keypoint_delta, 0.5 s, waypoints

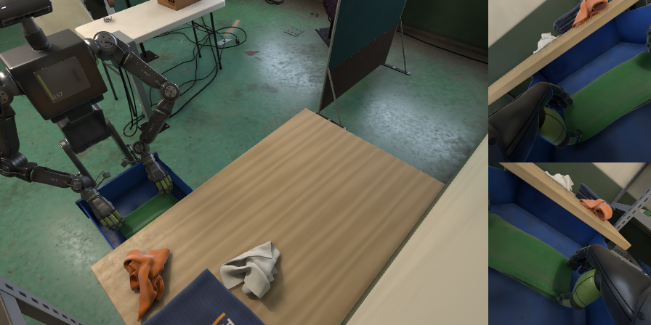R -605 1150 678, 28 95 -13, 65 -29 -70, 53, tips 15 13 124, 21 80 125, 4 81 125, -13 80 122, -28 83 109. L -448 1150 829, 11 95 -29, -65 29 70, 52, tips 15 -13 124, 21 -80 125, 4 -80 125, -12 -81 122, -27 -82 110. Base. Camera 1849, -3 76 65, 100 5 0

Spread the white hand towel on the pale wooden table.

R506400494503498497498501503t500500500i500500500m500501500r500500500l500500500 L506399493497502503503499496t500500500i500500500m500500500r500500500l500501500 B500500500
